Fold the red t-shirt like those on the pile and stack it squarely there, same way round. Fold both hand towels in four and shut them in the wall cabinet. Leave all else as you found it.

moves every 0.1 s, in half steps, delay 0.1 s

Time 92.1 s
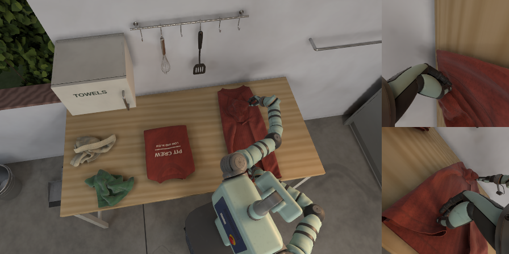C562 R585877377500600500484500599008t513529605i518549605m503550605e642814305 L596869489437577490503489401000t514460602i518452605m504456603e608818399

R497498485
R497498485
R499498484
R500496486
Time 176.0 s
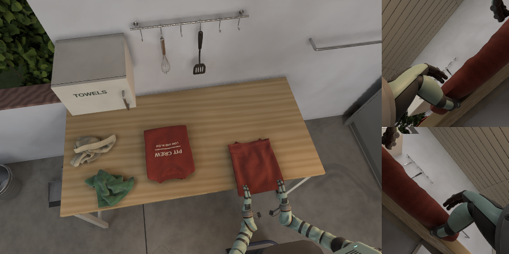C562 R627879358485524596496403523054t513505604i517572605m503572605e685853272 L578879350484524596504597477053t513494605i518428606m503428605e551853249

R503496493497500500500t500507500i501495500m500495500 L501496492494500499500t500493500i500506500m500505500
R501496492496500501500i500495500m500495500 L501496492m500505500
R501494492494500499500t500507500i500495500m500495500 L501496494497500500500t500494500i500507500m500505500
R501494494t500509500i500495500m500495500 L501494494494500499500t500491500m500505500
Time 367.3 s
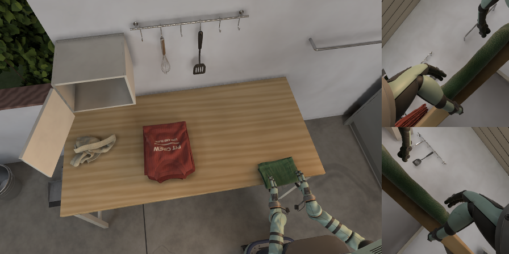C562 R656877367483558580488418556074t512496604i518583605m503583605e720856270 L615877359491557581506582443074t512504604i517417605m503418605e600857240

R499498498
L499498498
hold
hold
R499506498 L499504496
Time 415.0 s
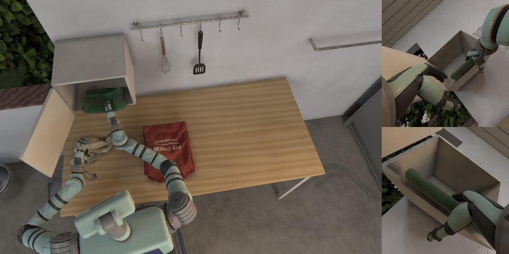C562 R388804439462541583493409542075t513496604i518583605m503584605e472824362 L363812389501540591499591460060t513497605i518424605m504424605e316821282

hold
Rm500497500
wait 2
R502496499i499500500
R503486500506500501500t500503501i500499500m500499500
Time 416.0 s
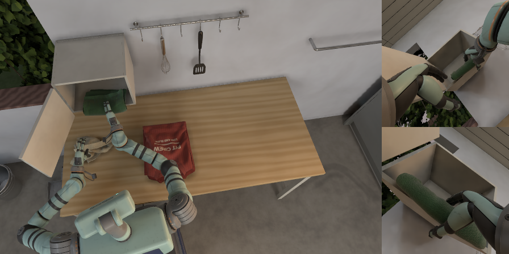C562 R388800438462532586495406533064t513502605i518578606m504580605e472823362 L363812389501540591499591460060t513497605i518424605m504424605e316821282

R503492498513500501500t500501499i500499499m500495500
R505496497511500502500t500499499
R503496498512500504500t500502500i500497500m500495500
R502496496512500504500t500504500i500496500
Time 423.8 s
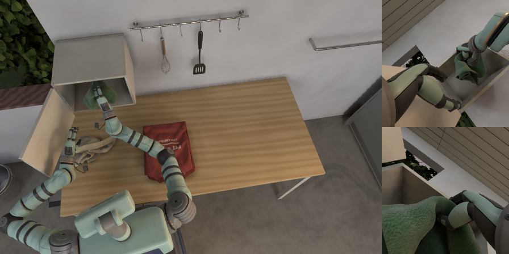C562 R388759438461509592499400509008t515532603i518552605m504552605e470807371 L364783390505544590498590456060t513497605i518424605m504424605e308797290

L505494494501500502500 B470499496
B457499495
B449499494
R508490487 B445499493
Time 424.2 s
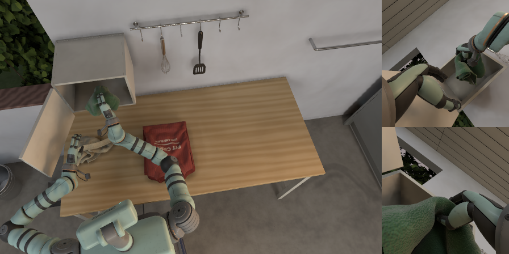C562 R396759422462508592499400509008t515532603i518552605m504552605e477808353 L372783374506543590497590457060t513497605i518424605m504424605e313796275

L500498500 B447499493
B455499495
B467499496
B482500498
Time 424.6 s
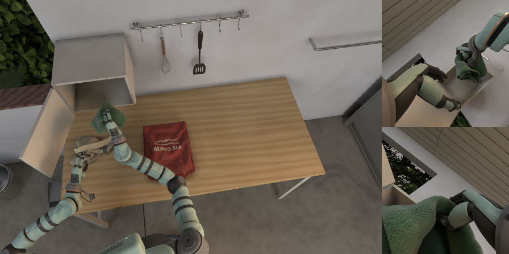C562 R405758404463508593499400508008t515532603i518552605m504552605e483807337 L379783356507543590496590457060t513497605i518424605m504424605e319797262

L500502510 B494499499
B499495500
B499489499
B497483498
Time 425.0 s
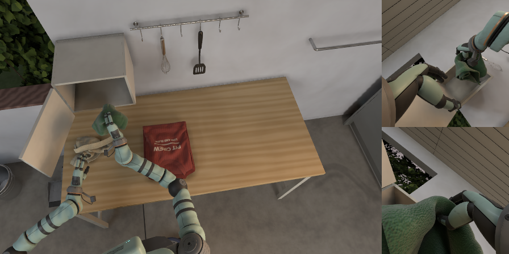C562 R406760404464509593498400509008t515532603i518552605m504552605e487807333 L381784357508544589497590456060t513497605i518424605m504424605e323797258

B495478498
B493472498
B493467497
B492462496
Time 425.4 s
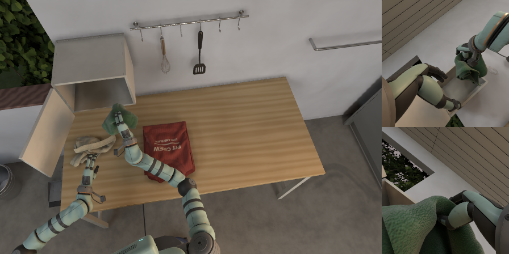C562 R421758403465508593499400508008t515532603i518552605m504552605e501807333 L396783356508543590496590457060t513497605i518424605m504424605e335797260

B491457496
B490453496
B489449495
B488445495
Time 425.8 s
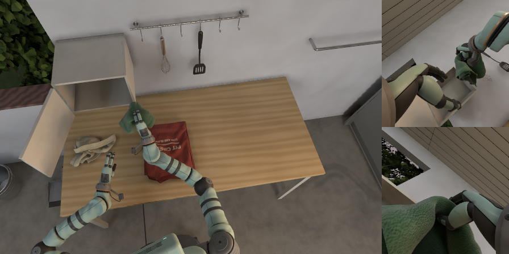C562 R444759406466509594499400509008t515532603i518552605m504552605e523807334 L418783359510544589495590457060t513497605i518424605m504424605e356797263

B487441495
B486438494
B486436494
B485434494
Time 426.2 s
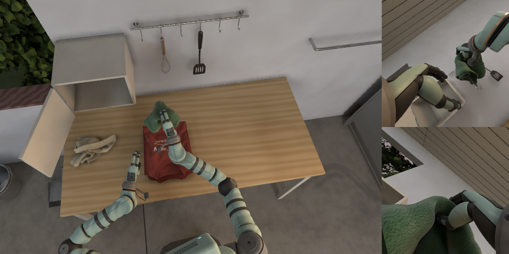C562 R475759407467508594499400509008t515532603i518552605m504552605e552807334 L448783361511544589495590457060t513497605i518424605m504424605e385797266

B485432494
B485430494
B485430494
B484429493
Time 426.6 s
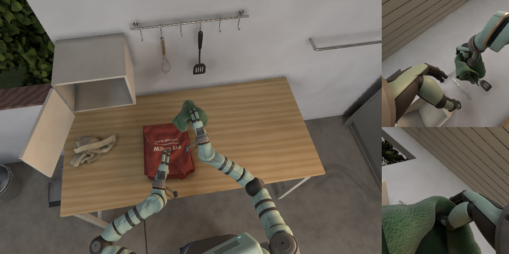C562 R509759408469508595499400509008t515532603i518552605m504552605e585807334 L482783362513544589494590457060t513497605i518424605m504424605e416797268

B484429493
B484429493
B485431494
B485432494
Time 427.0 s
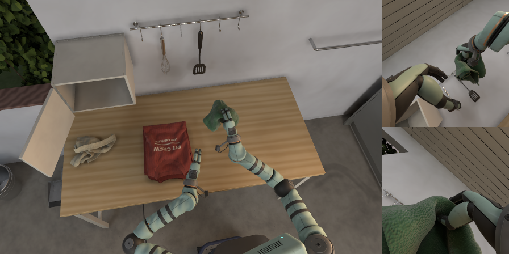C562 R545759409471508595500400509008t515532603i518552605m504553605e619807332 L516783363514544589493590457060t513497605i518424605m504424605e449797271

B485434494
B486436494
B487439495
B487442495
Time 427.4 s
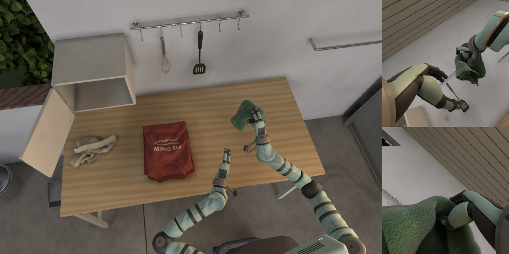C562 R577759408473508596500400509008t515532603i518552605m504553605e649807331 L548783364516544589492590457060t513497605i518424605m504424605e479797272

B488446495
B489450495
B490454496
B491459496
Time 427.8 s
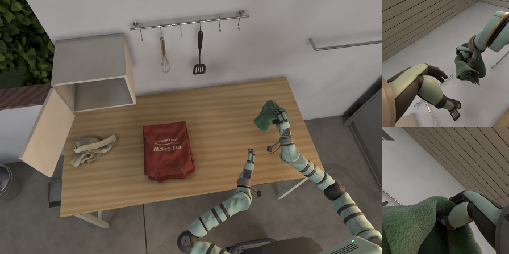C562 R603759408474508596500400509008t515532603i518552605m504553605e674807329 L573783363517544588491590457060t513497605i518424605m504424605e502797273

B492463496
B493468497
B494474498
B495479498
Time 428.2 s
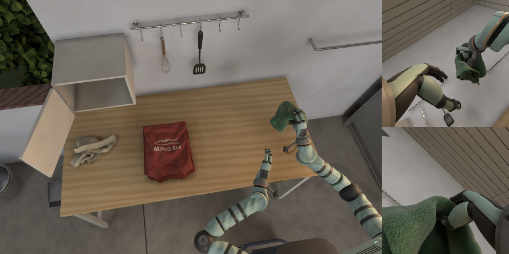C562 R620759407475508596500400509008t515532603i518552605m504553605e689807328 L589783363518544588491590457060t513497605i518424605m504424605e517797273

B497485499
B498490499
hold
hold
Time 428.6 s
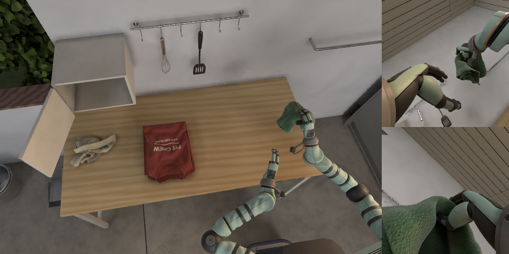C562 R625759407475508597500400509008t515532603i518552605m504553605e694807328 L594783363518544588491590457060t513497605i518424605m504424605e522797273

hold
hold
hold
hold
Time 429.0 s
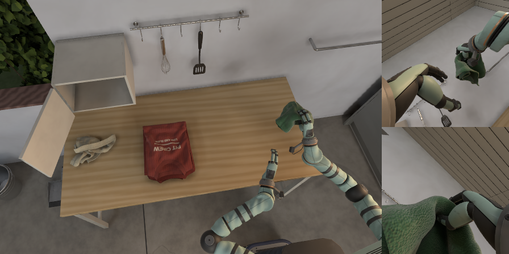C562 R624759407475508597500400509008t515532603i518552605m504553605e695807327 L593783363519544588491590457060t513497605i518424605m504424605e522797273

hold
hold
hold
hold
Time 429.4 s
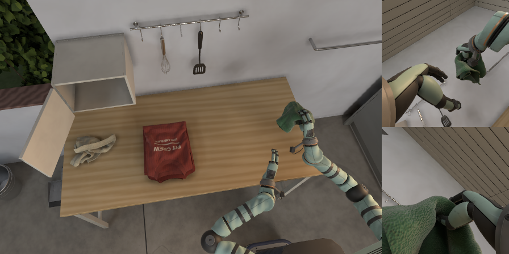C562 R624759407475508597500400509008t515532603i518552605m504553605e695807327 L593783363518544588491590457060t513497605i518424605m504424605e522797273

hold
hold
hold
hold
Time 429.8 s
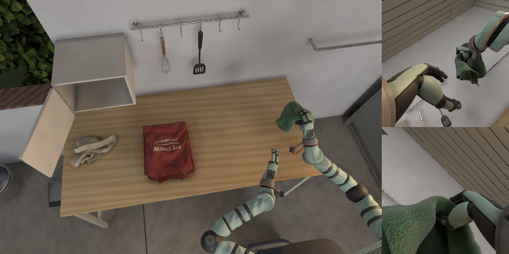C562 R624759407475508597500400509008t515532603i518552605m504553605e695807327 L593783363518544588491590457060t513497605i518424605m504424605e522797273

hold
hold
hold
hold
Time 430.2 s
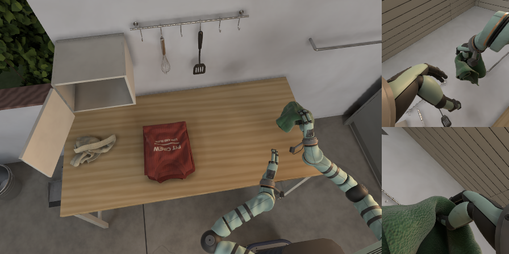C562 R624759407475508597500400509008t515532603i518552605m504553605e695807327 L593783363518544588491590457060t513497605i518424605m504424605e522797273

R504524492493500500500
R505552489483500500500
R505562487480500499500
R505560487480500499500t503530483
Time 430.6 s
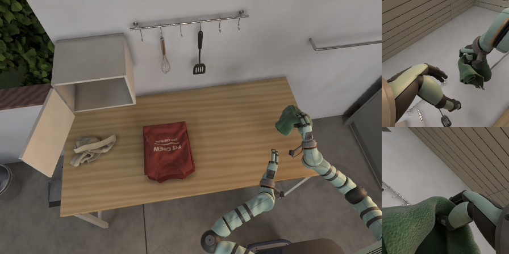C562 R625769405475518595500402519008t514531603i518552605m504552605e695813325 L593783363519544588491590457060t513497605i518424605m504424605e522797273

R504560488478500500500t503531483m500488495e507528485
R504562488478500500500
R504562488480500499500
R505562489480500499500i498477489m500488495
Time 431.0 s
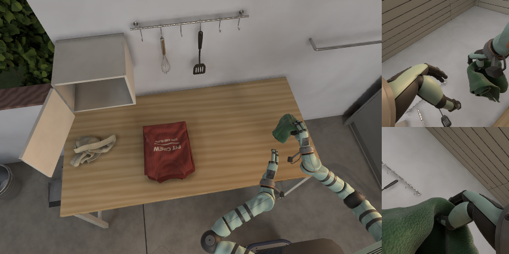C562 R625782403475531592500405532008t514530603i518551605m504551605e696818322 L593783363519544588491590457060t513497605i518424605m504424605e522797273

R505560489480498499500t503533482
R505560489480498499500e507520485
R504560488478500500500e509514489
R504562488478500500500e514508495
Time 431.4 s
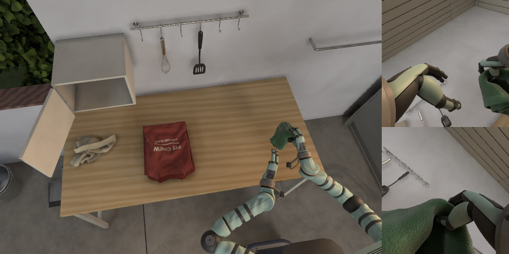C562 R625798401475546585499412548008t514529604i518550604m504550604e698825318 L593783363518544588491590457060t513497605i518424605m504424605e522797273

R504562488480500499500t504534481e513510494
R505562489480500499500i499478489e505516489
R505560489478500500500e501518487
R505562489478500500500e500518486
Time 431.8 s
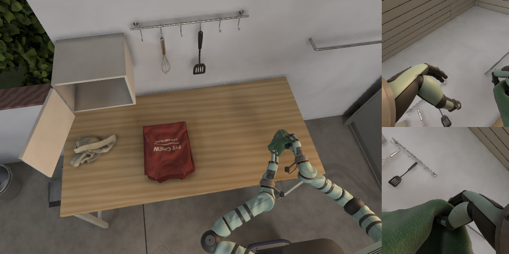C562 R626813398475559577499421561008t513529604i517549604m504550604e699828315 L593783363518544588491590457060t513497605i518424605m504424605e522797273

R505560489480500499500
R505556489480498499500t505535481
R503532493
R502508496496500501500i500478490
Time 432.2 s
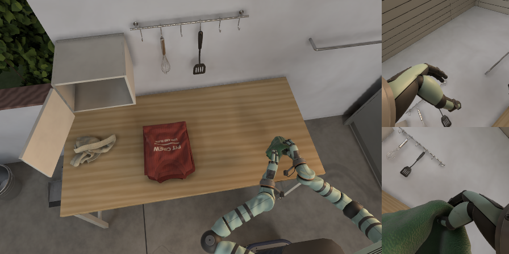C562 R626825397474568569499429570008t513528604i517549604m503549604e699831313 L593783363518544588491590457060t513497605i518424605m504424605e522797273

hold
Rt505536480
Rt505537480m500489496
Ri500478489
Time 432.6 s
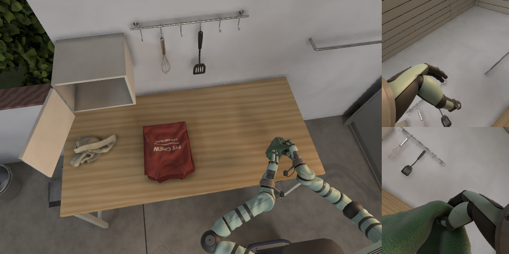C562 R626826396474568568499429571008t513528604i517548604m503549604e699832312 L593783363518544588491590457060t513497605i518424605m504424605e522797273

Lt500502500i500499500m500499500
L500516493498500494500
Rt505538479m502489495 L493546486495500482500
L489566481492500474500t500502500i500498500m500498500
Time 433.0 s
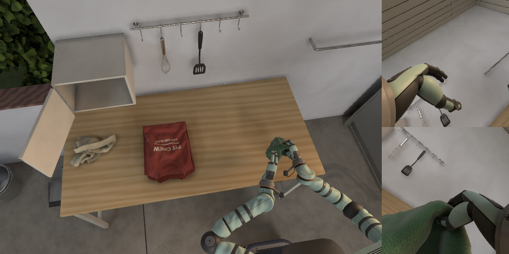C562 R626826396474568568499429571008t513527605i517548604m502548604e699832312 L593788362521544587497590456062t513498605i518424605m504424605e522801271

L488570479493498473500
L488570479493498473500t500502500i500497500m500497500
R503498498 L489570481493500473500e517568454
L489570481491500472500t500502500i500498500m500497500e520566452
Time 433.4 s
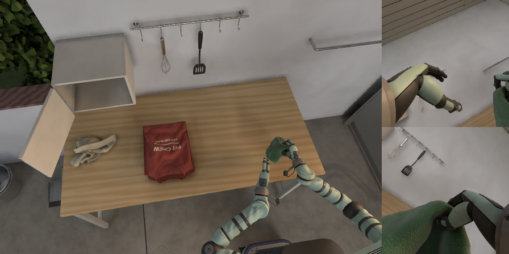C562 R626825396474568568499429571008t513527605i517548604m504548604e699832312 L590802358529544585513586451066t513500605i518421606m504421606e523811264

L489572481491498472500e520560452
L501572484492498471500t500503500i500498500m500498500
L520568491494500470500t500502500
L534568496494500467500t500503500i500497500m500498500
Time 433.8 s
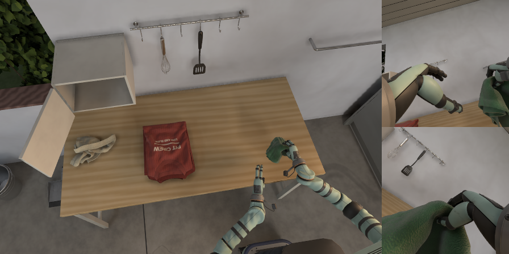C562 R626826396474568568499429571008t513527605i517548604m504548604e699832312 L589819355538542583532578446071t513503605i518419606m504419606e528825254

L537568497494500467500t500501500
L535568495494500467500t500502500i500498500m500497500
L535568495494500467500e573560471
L535570495494500467500t500502500i499498500m500497500
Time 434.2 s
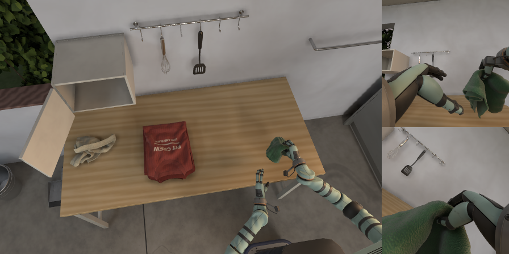C562 R626826396474568568499429571008t513527605i517548604m504548604e699832312 L598836354549533581552563442077t512505605i518416605m504416606e546844246

L535568495493500466500
L527550496495500475500t500501500
L513520498
hold
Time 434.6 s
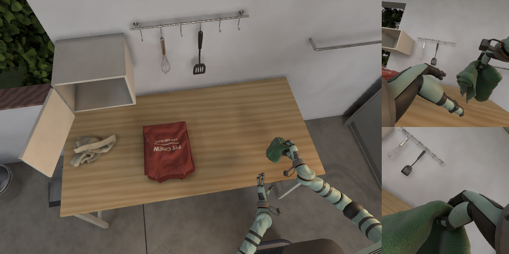C562 R626826396474568568499429571008t513527605i517548604m504548604e699832312 L603847354554527580562551440080t512507604i517414605m504414606e557850242

hold
hold
hold
hold
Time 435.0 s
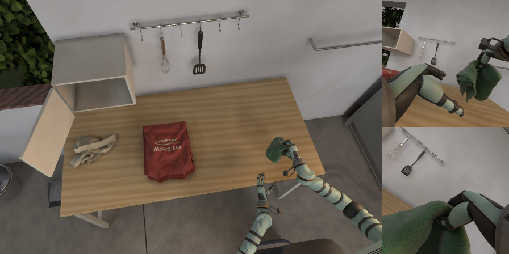C562 R626826396474568568499429571008t513527605i517548604m504548604e699832312 L603847354554527580562551440080t512507604i517414605m504414606e556850242

L499496498
hold
L500496500
hold
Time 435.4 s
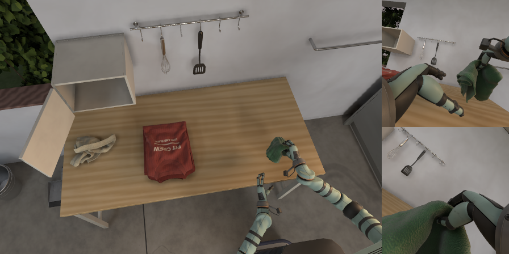C562 R626826396474568568499429571008t513527605i517548604m504548604e699832312 L603847354554527580562551440080t512507604i517414605m504414606e556850242

hold
R500488493500510500500 L507488503510492500500t500501500i500499500
R499480488500520500500 L510480510519484499500m500499500
R498478487500522500500 L512480514522480500500
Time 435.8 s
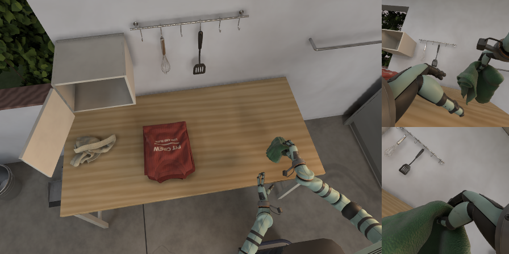C562 R626824396478568569502429571008t513527605i517548604m504548604e698832312 L604846355551523583565554446080t512507604i517414605m504414606e559851242

R496478488500522500500 L514480512522480500500t500501500i500498500m500498500
R496480488500524500500 L514478512522480500500
R498480487499524498500e458490495 L513478515523482501500t500501500
R496480488499522498500e465484502 L513478515523482501500
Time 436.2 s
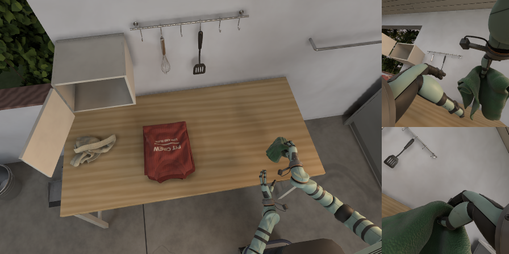C562 R625820393492569572516429569008t512528605i517548604m504549605e686832309 L606840359536506593572562468081t512508604i517413605m504413606e572855247

R496478488500522500500e467480506 L512478514522480500500t500501500i500499500m500499500
R498478487500524500500e467478506 L512476514522480500500e531498542
R498478487500524500500e469476507 L515476514522482500500t500502500i500499500m500499500
R496480488500522500500e469474507 L513478515522482500500
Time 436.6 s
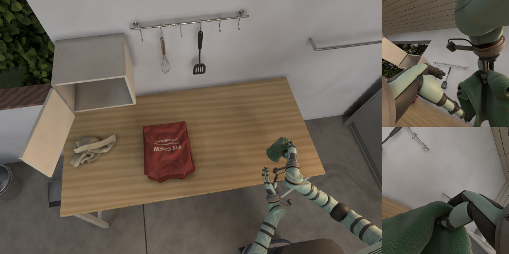C562 R625817391503569572526429566008t511528604i517548604m504549605e681829310 L608836362524492597575565487081t512509604i517412605m504412606e577855253

R498478490500522500500e467472506 L513478515522480500500i500499500m500499500
R498478490500524500500e465470505 L513478515522480500500
R499480488500522500500e467472506 L512480514520482501500
R499486491500514500500e481482504 L507488507513490501500
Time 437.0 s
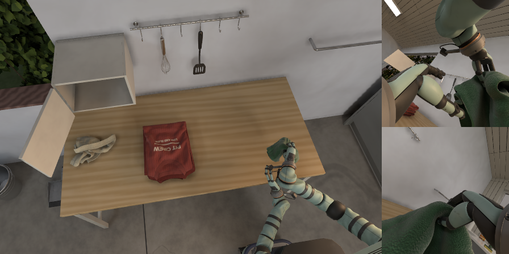C562 R625812389517569571538429559008t510528604i517547604m504549605e672822311 L610831366508474596575565511081t512510603i517412605m504411606e588852265

Re493492500
hold
hold
R503496498
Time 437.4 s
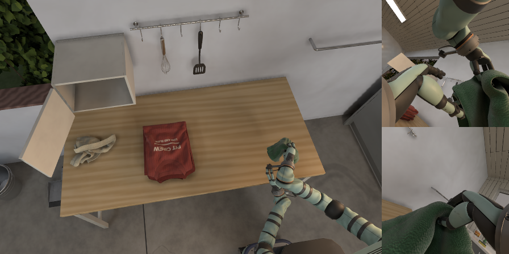C562 R624812389518569570540429559008t510528604i517547604m504549605e671821311 L610831367507472596575564513081t512510603i517412605m504411606e589851266

L502496499
hold
hold
hold
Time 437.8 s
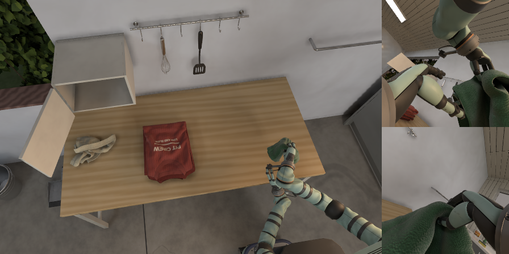C562 R625812389518569570539429559008t510528604i517547604m504549605e671821311 L610831367507472596575565513081t512510603i517412605m504411606e589851266

hold
hold
hold
hold
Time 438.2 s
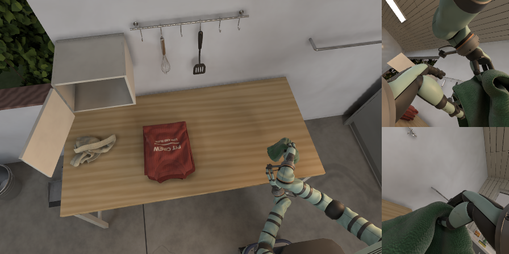C562 R625812389518569570539429559008t510528604i517547604m504549605e671821311 L610831367507472596575565513081t512510603i517412605m504411606e589852266

hold
hold
hold
hold
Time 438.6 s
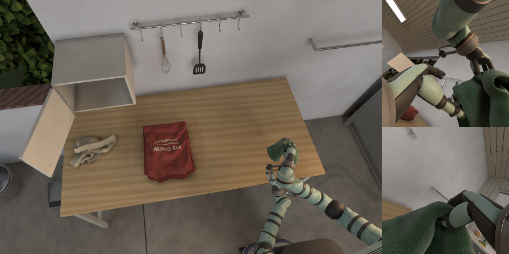C562 R624812389518569570539429559008t510528604i517547604m504549605e671821311 L610831367507472596575565513081t512510603i517412605m504411606e589851266

hold
hold
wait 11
L503496500
L502492513
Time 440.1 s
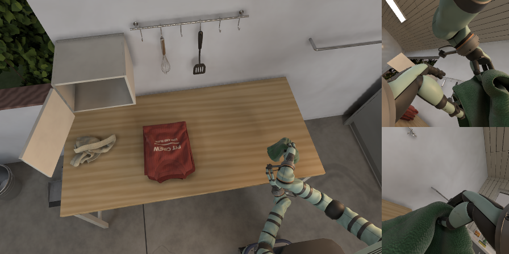C562 R624812389518569570539429559008t510528604i517547604m504549605e671821311 L610831367507472596575565513081t512510603i517412605m504411606e589851266

L501490529
L502488538
L503488537
L503488537
